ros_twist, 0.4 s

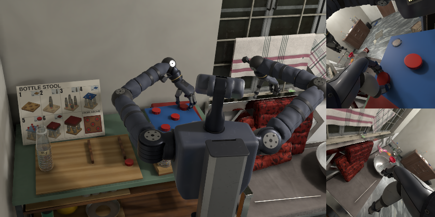R 521 -398 303, 0 0 -100, 38 -92 0, 96, tips 15 -12 123, 21 106 124, 4 106 125, -12 107 122, -28 104 102. L 512 7 248, 1 -1 -100, 53 85 0, 33, tips 23 -20 124, 22 -69 125, 6 -68 124, -10 -42 56, -22 -41 51. Base. Camera -1090 390 1255, 84 -14 -53, -14 -99 5

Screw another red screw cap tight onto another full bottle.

right_twist: {linear: {x: 0.000, y: 0.000, z: 0.000}, angular: {x: 0.00, y: 0.00, z: 0.00}}
right_gripper: {position: 0.096}
right_thumb: {thumb_x: 0.000, thumb_y: 0.000, thumb_z: 0.000}
right_index: {index_x: 0.000, index_y: 0.000, index_z: 0.000}
right_middle: {middle_x: 0.000, middle_y: 0.000, middle_z: 0.000}
right_ring: {ring_x: 0.000, ring_y: 0.000, ring_z: 0.000}
right_little: {little_x: 0.000, little_y: 0.000, little_z: 0.000}
left_twist: {linear: {x: -0.002, y: 0.002, z: -0.002}, angular: {x: -0.02, y: 0.01, z: -1.84}}
left_gripper: {position: 0.018}
left_thumb: {thumb_x: 0.004, thumb_y: -0.001, thumb_z: 0.000}
left_index: {index_x: 0.000, index_y: 0.000, index_z: 0.000}
left_middle: {middle_x: 0.000, middle_y: 0.000, middle_z: 0.000}
left_ring: {ring_x: 0.000, ring_y: 0.000, ring_z: 0.000}
left_little: {little_x: 0.000, little_y: 0.000, little_z: 0.000}
cmd_vel: {linear: {x: 0.000, y: 0.000}, angular: {z: 0.000}}
